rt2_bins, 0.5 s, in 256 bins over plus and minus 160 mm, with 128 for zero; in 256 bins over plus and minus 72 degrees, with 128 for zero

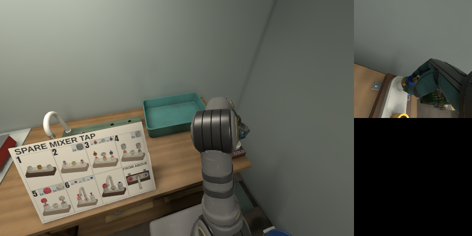R 375 -290 93, 1 0 -100, -41 -91 0, 11, tips 13 23 104, 12 55 106, 5 38 52. Base. Camera 19 133 656, 70 -22 -68, -30 -95 0

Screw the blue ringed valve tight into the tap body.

0 127 128 127 129 128 28 255 128 128 128 128 128 128 128 128 128 128 128 128
